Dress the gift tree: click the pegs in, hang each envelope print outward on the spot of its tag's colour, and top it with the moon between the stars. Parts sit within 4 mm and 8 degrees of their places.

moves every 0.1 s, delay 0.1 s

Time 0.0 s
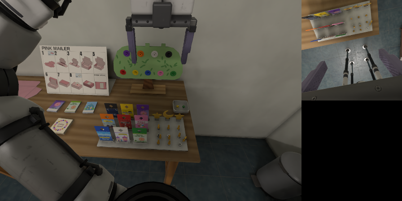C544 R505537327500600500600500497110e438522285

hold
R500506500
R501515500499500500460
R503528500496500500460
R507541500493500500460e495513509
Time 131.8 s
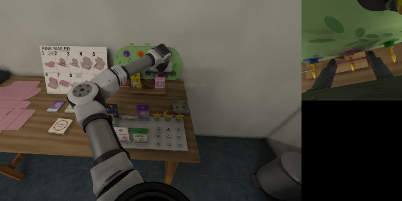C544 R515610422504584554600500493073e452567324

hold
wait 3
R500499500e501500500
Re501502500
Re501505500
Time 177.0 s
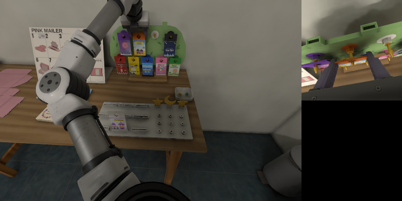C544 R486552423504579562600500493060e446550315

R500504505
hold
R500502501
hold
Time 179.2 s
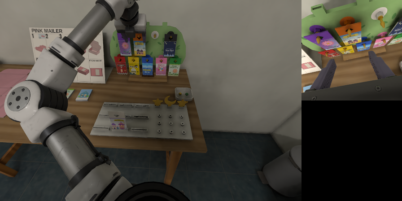C544 R483552402504578563600500493069e435552305

R489512445
R489513445498500500500
R489514445497500500500e478516466
R489515446495500500500
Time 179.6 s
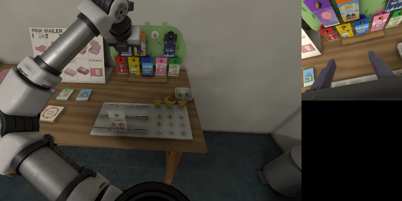C544 R479557381504578562600500493069e423556290

R489518446495500500500
R489518446495500500500
R489519446495500500500
R489520447494500500500
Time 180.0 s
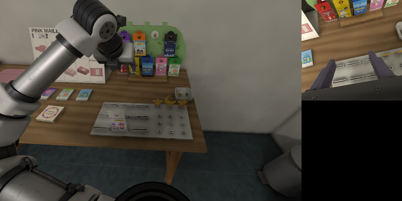C544 R474563359504582558600500493069e415563276

R489522447494500501500e489511455
R489524448495500500500e492507447
R490526451495500500500
R492527456495500500500
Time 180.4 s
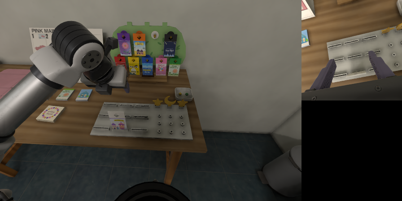C544 R470572339503585552600500494069e411568258

R495524469
R497519481
R499512492
hold
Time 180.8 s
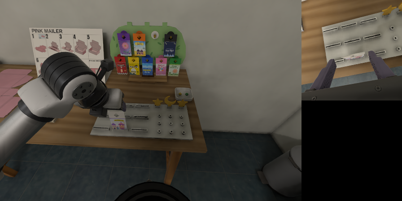C544 R468581327503587550600500494069e410576245

hold
hold
R500507503499500500500
R501514505498500500500
R501519507
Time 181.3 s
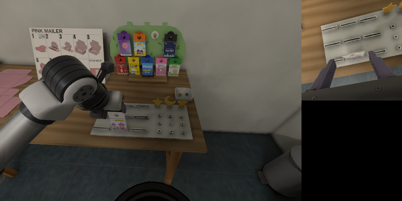C544 R468582327503587549600500494069e410577245

R501519507
R501518506
R501516505
R500509503
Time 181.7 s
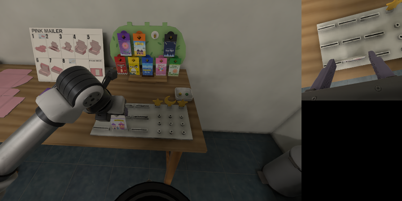C544 R468590330503588548600500494069e410581246

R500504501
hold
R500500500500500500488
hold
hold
